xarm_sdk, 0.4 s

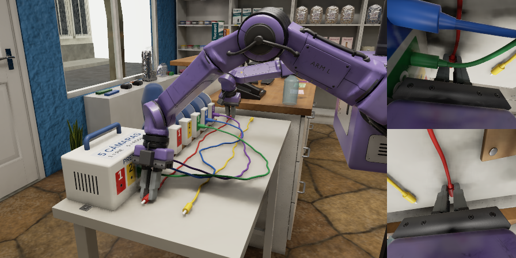R 535 -549 17, -3 -34 -94, 100 -8 0, 14. L 597 245 17, 3 34 -94, -100 9 0, 14. Base. Camera 274 877 428, 29 -90 -32, -95 -30 0
right.set_servo_cartesian([535.1, -548.6, 16.9, 179.9, 19.7, 85.1])
right.set_gripper_position(131)
left.set_servo_cartesian([596.7, 244.7, 17.2, 180.0, 19.9, -94.9])
left.set_gripper_position(131)
base.move(0.0, 0.0, 0.0)

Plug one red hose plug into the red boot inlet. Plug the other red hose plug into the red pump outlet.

right.set_servo_cartesian([519.6, -542.3, 58.3, 179.9, 19.7, 88.2])
right.set_gripper_position(0)
left.set_servo_cartesian([593.7, 244.9, 27.7, 180.0, 20.0, -97.9])
left.set_gripper_position(0)
base.move(0.1, 0.0, 0.0)
